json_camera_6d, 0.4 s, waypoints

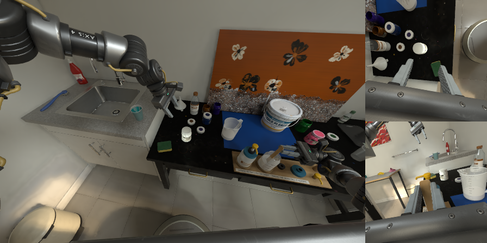R 510 142 618, -98 -16 11, 19 -69 70, 21. L -45 -56 578, 33 53 78, -39 83 -40, 55. Base. Head -3 46. Camera 747, 0 -69 -72
{"right": {"position": [0.510, 0.142, 0.618], "rotation": [0.038, -0.705, -0.708, 0.193, -0.690, 0.697], "gripper": 0.021}, "left": {"position": [-0.045, -0.056, 0.578], "rotation": [0.859, 0.170, -0.482, -0.387, 0.833, -0.396], "gripper": 0.055}, "base": [0.000, 0.000, 0.000], "head": [-0.052, 0.803]}

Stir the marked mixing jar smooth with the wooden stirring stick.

{"right": {"position": [0.522, 0.143, 0.616], "rotation": [-0.090, -0.717, -0.692, 0.196, -0.694, 0.693], "gripper": 0.014}, "left": {"position": [-0.045, -0.056, 0.578], "rotation": [0.859, 0.170, -0.482, -0.387, 0.833, -0.395], "gripper": 0.055}, "base": [0.000, 0.000, 0.000], "head": [-0.052, 0.803]}
